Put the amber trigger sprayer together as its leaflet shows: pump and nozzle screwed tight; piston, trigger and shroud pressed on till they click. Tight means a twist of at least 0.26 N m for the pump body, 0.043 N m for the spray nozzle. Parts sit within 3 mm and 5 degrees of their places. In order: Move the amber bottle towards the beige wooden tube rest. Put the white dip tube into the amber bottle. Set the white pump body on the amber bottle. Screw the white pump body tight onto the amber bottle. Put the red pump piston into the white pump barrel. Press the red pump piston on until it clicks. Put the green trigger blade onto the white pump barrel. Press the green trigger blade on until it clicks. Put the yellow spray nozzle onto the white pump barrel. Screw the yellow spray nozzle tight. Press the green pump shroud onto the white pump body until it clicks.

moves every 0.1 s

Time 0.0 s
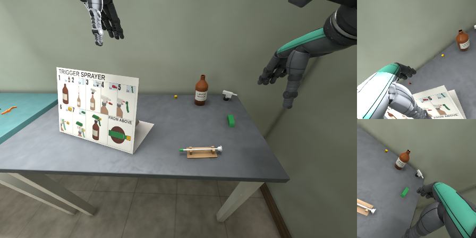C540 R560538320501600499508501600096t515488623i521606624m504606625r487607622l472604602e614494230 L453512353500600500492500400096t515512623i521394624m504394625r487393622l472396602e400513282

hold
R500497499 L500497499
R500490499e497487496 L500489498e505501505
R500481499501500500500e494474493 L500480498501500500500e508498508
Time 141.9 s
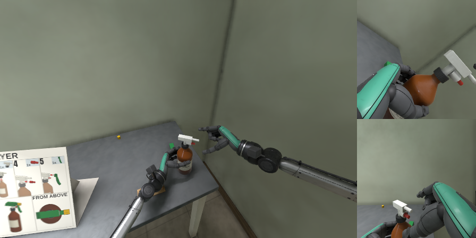C534 R526589340421557524488447584055t515499625i515595627m506543573r490540565l479539558e622561247 L507619347593507536536500407066t516493624i521412625m503412625r487411622l473416609e438611230

R489486494517493476500t500502500i500502499r500500499 Lt501460491m501513498l499502501
R487488493516493476500t500504500i500498500m500500497r500500497l500500498
R487489493516493476500r500500497
R486491493517494476500t500495499i500503499m500500502r500500502l500500501
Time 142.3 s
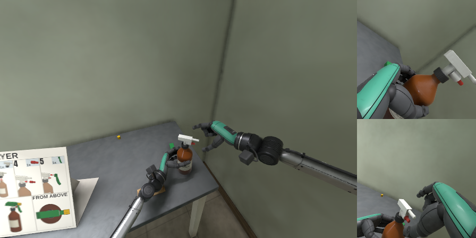C534 R521585338441574533460438567052t515502625i515594627m506543570r490540563l479539557e621562249 L507619347593507536536500407066t515493624i521412625m504412625r487411622l472416610e438611230

R486493493517495476500r500500502l500500502
R485494493517495476500r500500502 Ll500501500
R485495494517495475500t500498500r500500501
R484497493516496475500l501500501
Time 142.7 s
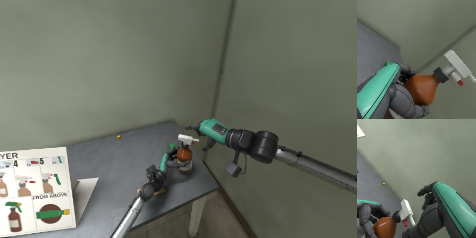C534 R516583336466581548434443549061t515495624i515599625m506544574r490540566l478539559e619563253 L507619347593507536536500407066t515493624i521412625m504412625r487411622l472416610e438611230

R485499494516497475500
R485503495516498475500
R485505496516498474500
R486508497515499475500
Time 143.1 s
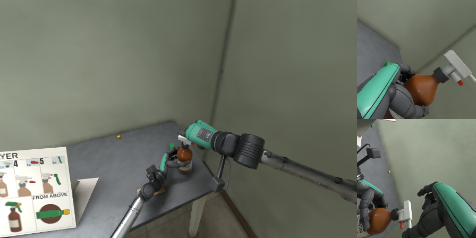C534 R511584335493575566415461535061t515495624i515599625m506544575r490540566l479539560e613567260 L507619347593507536536500407066t515493624i521412625m504412625r487411622l472416610e438611230

R488509499514500476500
R489510501512500480500
R492510504510500484500
R496511507506500489500
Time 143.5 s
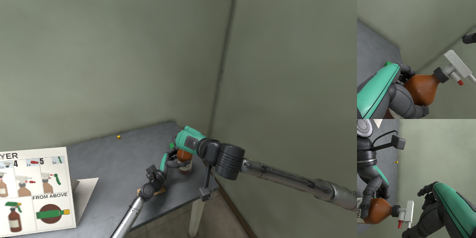C534 R508588336511563577407480530061t515495624i515599625m506544575r490540566l479539560e606571267 L507619347593507536536500407066t516493624i521412625m504412625r487411622l472416610e438611230

R499510509503500494500
R500506506501500497500
hold
R500500500 Lt500460491l501501500
hold
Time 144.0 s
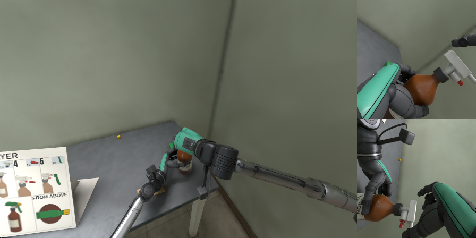C534 R508590339514561578406483530061t515495624i515599625m506544575r490540566l479539560e604571269 L507619347593507536536500407066t515493624i521412625m504412625r487411622l473416609e438611230

R500500501
R501503504501499500500
R502506508501498500500
R503509511501498500500
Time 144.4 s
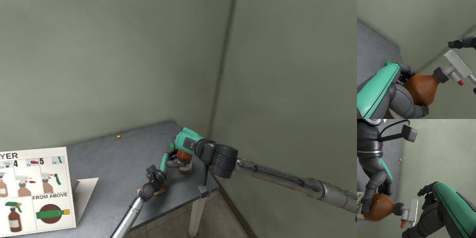C534 R509592341513560579406483528061t515495624i515599625m506544575r490540566l479539560e605571268 L507619347593507536536500407066t515493624i521412625m504412625r487411622l473416609e438611230

R503509512
R502508510
R501505508
R500503504
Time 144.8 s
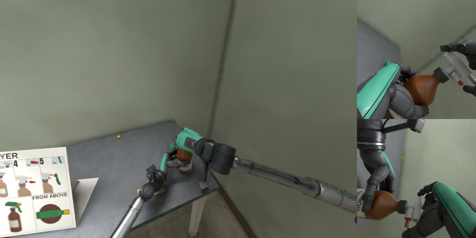C534 R509595345512560579405483528061t515495624i515599625m506544575r490540566l479539560e604572268 L507619347593507536536500407066t515493624i521412625m504412625r487411622l473416609e438611230

hold
R500500500
Rt500503500i500497500
Rt500508500i500491500
Rt500511500i500488500
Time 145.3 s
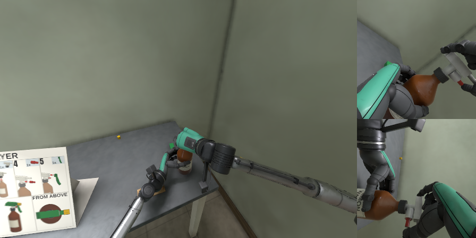C534 R509595345512560579405483528052t515501625i515592625m506544575r490540566l479539560e604572268 L507619347593507536536500407066t515493624i521412625m504412625r487411622l473416609e438611230

Rt500511500i500489500
Rt500502500i500498500m500500499
Rt501511501i501488501m500500497r500500498l500500498
Rt502524499i502475499r500500497l500500497
